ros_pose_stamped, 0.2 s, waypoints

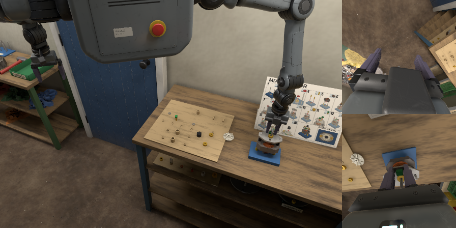R -35 -599 150, 0 0 -100, -57 -82 0, 27. L 318 388 385, 0 0 -100, 0 -100 0, 94. Base. Camera -754 51 995, 74 -16 -66, -22 -98 -1
right_pose: {position: {x: -0.0345, y: -0.5994, z: 0.1499}, orientation: {x: -0.955, y: 0.296, z: -0.002, w: 0.001}}
right_gripper: {position: 0.0269}
left_pose: {position: {x: 0.3176, y: 0.3882, z: 0.3846}, orientation: {x: 1.000, y: 0.000, z: 0.000, w: 0.000}}
left_gripper: {position: 0.0940}
base: {forward: 0.0000, left: 0.0000, turn_left: 0.000}

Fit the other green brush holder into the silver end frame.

right_pose: {position: {x: -0.0337, y: -0.5982, z: 0.1669}, orientation: {x: -0.956, y: 0.292, z: -0.002, w: 0.001}}
left_pose: {position: {x: 0.3179, y: 0.3883, z: 0.3847}, orientation: {x: 1.000, y: 0.000, z: 0.000, w: 0.000}}
